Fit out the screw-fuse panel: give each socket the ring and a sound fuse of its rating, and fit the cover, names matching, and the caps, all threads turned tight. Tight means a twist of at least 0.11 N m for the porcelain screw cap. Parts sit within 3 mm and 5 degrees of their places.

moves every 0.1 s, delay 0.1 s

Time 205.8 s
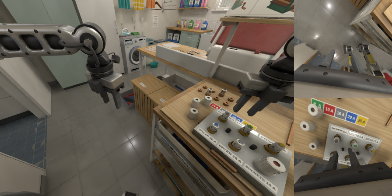C541 R575566315500600500594500467032e620529262 L458567316500600500592500460051e391511288 E505541

E356500
E374500
E399500
E432500
hold
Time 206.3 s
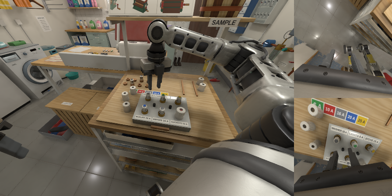C541 R501566345500600500593500537032e570529334 L412567269500600500596500529051e379511205 E465541

hold
hold
hold
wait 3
R495498501500492500500
R488497502500482500500
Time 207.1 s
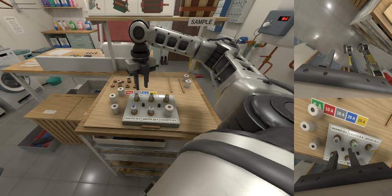C541 R492566345500600500590500544032e561529340 L409567262500600500593500537051e382511195 E460541

R478502505500468500500
R470508507500456500520
R466512507500451500500
R465513507500450500500e467503504
R465514507501450500500e467502503
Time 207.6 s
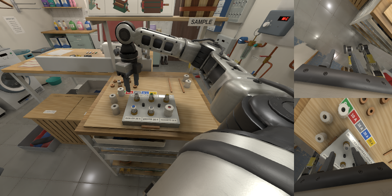C541 R481568347500600500552500585052e549530342 L409567262500600500593500537051e382511195 E460541

R465513507501449501500e468502502
R466514507500449500500
R466514507500450500500
R468514507500452501500
R472513506500457501500
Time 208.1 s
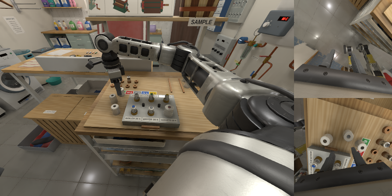C541 R459576352501600500451501587052e530532343 L409567262500600500593500537051e382511195 E460541

R482510504501474501500
R492508502501491500500
R498505501
R500502500
R500500500500500501500
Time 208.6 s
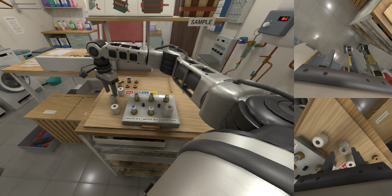C541 R451582354501600500420500560052e521534341 L409567262500600500593500537051e382511195 E460541

hold
hold
R500508500
R500516501
R500520501e500505500
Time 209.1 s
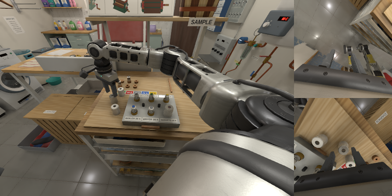C541 R451583354500600500420500560052e522535341 L409567262500600500593500537051e382511195 E460541

R500520500
R500514500
R500507500
hold
hold
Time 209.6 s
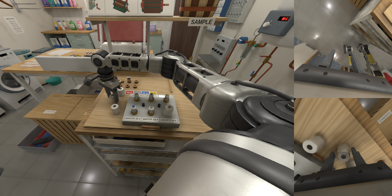C541 R451591354500600500420500560052e522538341 L409567262500600500593500537051e382511195 E460541

R500500500500500499479
hold
R500500500500500500500
hold
hold
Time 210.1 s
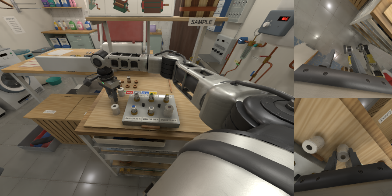C541 R451592354501600500420500560036e521538341 L409567262500600500593500537051e382511195 E460541

R500499500500500500494
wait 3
R501491499500493500500
R505481497500485500500
R516473492500474500500
R527469485500464500500
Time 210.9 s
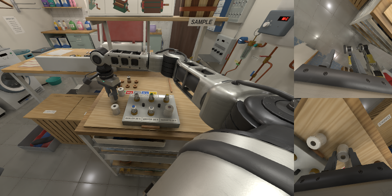C541 R452587353500600500414500551036e523536341 L409567262500600500593500537051e382511195 E460541

R535471481500459500500
R540477478499458499500
R542482477499458499500e541493501
R543485476499458500500e542494498
R544487476499458500500e541495495
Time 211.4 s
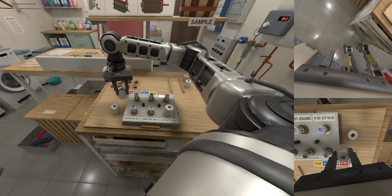C541 R471573343500600501403500478036e542531343 L409567262500600500593500537051e382511195 E460541

R544487476500458499500
R544487476500457499500
R543489476499458499500
R536499480499465499500
R526509485499473499500
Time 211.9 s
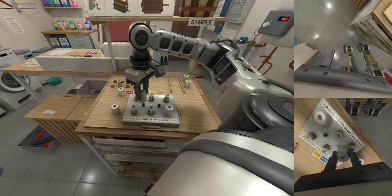C541 R495566330500600501449500414036e564530339 L409567262500600500593500537051e382511195 E460541

R514512492499484500500
R505510497
R501506500
hold
hold
